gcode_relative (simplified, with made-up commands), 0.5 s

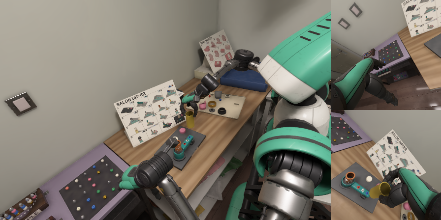R 492 -21 234, 0 -1 -100, 100 -3 0, 36, tips 15 21 125, 24 72 125, 6 72 125, -10 42 56, -22 42 51. L 446 429 277, 0 0 -100, -100 0 0, 96, tips 15 12 123, 21 -106 124, 4 -106 125, -13 -107 122, -28 -104 102. Base. Camera 164 602 799, 49 -64 -59, -84 -52 -15

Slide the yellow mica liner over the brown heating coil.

T1 G91 G1 X19.2 Y102.2 Z0.0 A0.2 B-0.2 C1.2 S21.7
